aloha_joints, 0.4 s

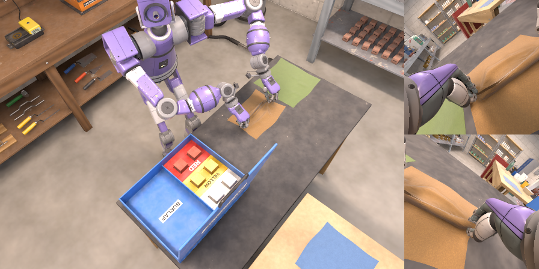R joints 84 -6 -86 81 21 -81 74, 475 193 21, 0 0 -100, 97 23 0, 0, tips 17 43 122, 24 55 125, 6 54 124, -10 43 56. L joints 110 89 -117 116 31 -39 73, 425 411 20, 0 0 -100, -97 -22 0, 0, tips 16 -42 122, 24 -55 126, 6 -54 124, -10 -43 56. Torso joints 423. Base. Camera 1169 -398 1300, -49 25 -83, 53 85 -6
[1.914, 1.554, -2.050, 2.019, 0.540, -0.678, 1.275, 0.00, 0.016, -0.042, 0.122, 0.024, -0.055, 0.126, 0.006, -0.054, 0.124, -0.010, -0.043, 0.056, 1.466, -0.108, -1.495, 1.407, 0.367, -1.409, 1.296, 0.00, 0.017, 0.043, 0.122, 0.024, 0.055, 0.125, 0.006, 0.054, 0.124, -0.010, 0.043, 0.056, 0.423, 0.000, 0.000, 0.000]

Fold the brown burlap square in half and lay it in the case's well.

[1.944, 1.594, -2.006, 2.061, 0.630, -0.724, 1.184, 0.00, 0.017, -0.049, 0.120, 0.023, -0.047, 0.123, 0.006, -0.051, 0.123, -0.010, -0.043, 0.056, 1.514, -0.106, -1.487, 1.445, 0.414, -1.449, 1.302, 0.00, 0.017, 0.047, 0.120, 0.023, 0.051, 0.123, 0.006, 0.050, 0.122, -0.010, 0.043, 0.056, 0.423, 0.000, 0.000, 0.000]
